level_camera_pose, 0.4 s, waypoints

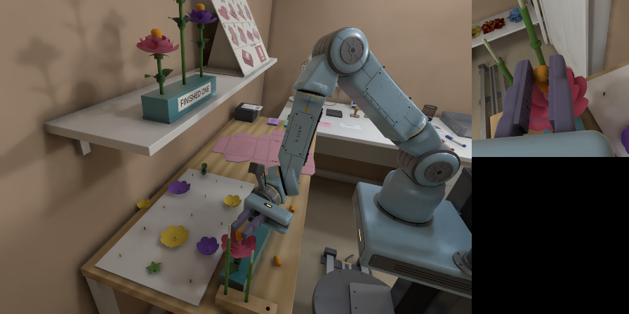R 26 371 365, -60 6 -80, -80 -2 60, 15. Base. Camera 535, 3 50 87, 100 -6 0
R506593341440506420420498560015 B500500500

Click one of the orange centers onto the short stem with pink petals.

R506595342440507420420498560010 B500501500
